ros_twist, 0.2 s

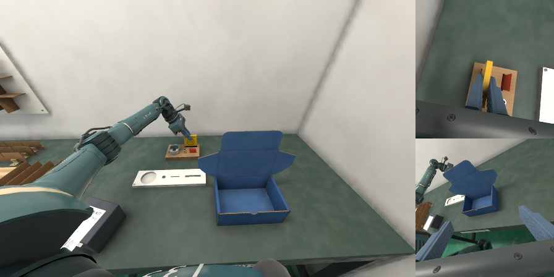R 280 -314 329, 54 67 -52, 56 -74 -37, 110. L 621 335 87, 21 -49 -84, -91 -40 1, 8. Base. Head 22 36. Camera 111 33 497, 76 30 -58, 37 -93 0

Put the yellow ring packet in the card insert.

right_twist: {linear: {x: 0.000, y: 0.000, z: 0.000}, angular: {x: 0.00, y: 0.00, z: 0.00}}
right_gripper: {position: 0.110}
left_twist: {linear: {x: 0.002, y: 0.000, z: -0.002}, angular: {x: 0.00, y: 0.00, z: 0.00}}
left_gripper: {position: 0.006}
cmd_vel: {linear: {x: 0.000, y: 0.000}, angular: {z: 0.00}}
head: {pan: 0.00, tilt: 0.00}
